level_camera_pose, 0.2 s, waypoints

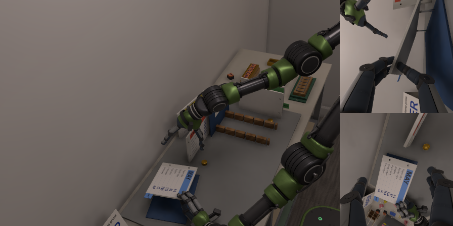R -54 1056 1110, -27 96 -3, 96 27 5, 126, tips 0 -75 145, 12 74 147, -12 74 146. L -69 1144 921, -54 -26 80, -27 95 13, 0, tips 0 8 144, 12 -9 146, -12 -10 147. Base. Camera 1243, -6 63 78, 100 10 0
R487764527473596497596527505126t500500500i500500500m500500500 L483786480446474580473595513000t500500500i500500500m500500500 B500500500

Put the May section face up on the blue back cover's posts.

L483787480446473580473595514000t500486494i500521488m500523487
